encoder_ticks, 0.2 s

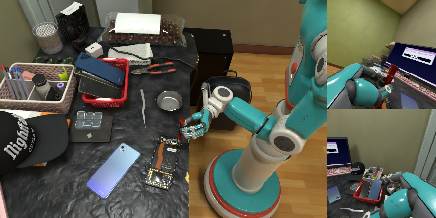R joints 84 44 -37 91 -89 71 -128, 422 -96 344, -5 79 -61, 99 10 5, 63, tips 10 -8 81, 14 69 82, 3 70 83, -8 70 80, -19 69 68. L joints 5 8 -22 99 91 90 -20, 337 233 93, 85 53 -8, 49 -83 -27, 6, tips 13 -26 81, 13 -43 84, 2 -41 84, -8 -38 80, -14 -26 40. Torso joints 298. Camera 300 585 632, 15 -59 -80, -96 -27 2
3002,2552,1623,3078,1036,2860,590,63,10,-8,81,14,69,82,3,70,83,-8,70,80,-19,69,68,2102,2136,1798,3173,3081,3072,1825,6,13,-26,81,13,-43,84,2,-41,84,-8,-38,80,-14,-26,40,298

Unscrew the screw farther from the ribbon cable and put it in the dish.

3002,2552,1623,3078,1036,2860,590,63,10,-8,81,14,69,82,3,70,83,-8,70,80,-19,69,68,2101,2141,1796,3178,3086,3073,1822,0,11,-39,75,13,-32,81,3,-35,81,-8,-38,80,-14,-26,40,299
